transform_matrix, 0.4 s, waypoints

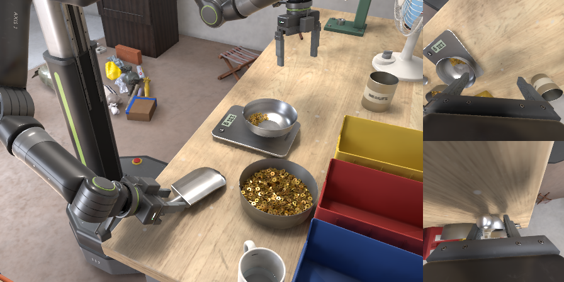R 482 -344 21, 29 73 -62, -93 37 0, 44. L 607 163 175, 17 -12 -98, 58 82 0, 110. Camera 796 -787 644, -34 69 -64, 90 44 0
right matrix: -0.224 -0.931 0.288 0.482 -0.576 0.365 0.731 -0.344 -0.786 -0.002 -0.618 0.021; gripper: 0.044
left matrix: -0.800 0.577 0.166 0.607 0.565 0.817 -0.117 0.163 -0.203 0.000 -0.979 0.175; gripper: 0.110

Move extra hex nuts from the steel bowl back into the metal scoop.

right matrix: -0.224 -0.931 0.288 0.479 -0.576 0.365 0.731 -0.352 -0.786 -0.002 -0.618 0.051
left matrix: -0.800 0.577 0.166 0.607 0.565 0.817 -0.118 0.163 -0.204 0.000 -0.979 0.175
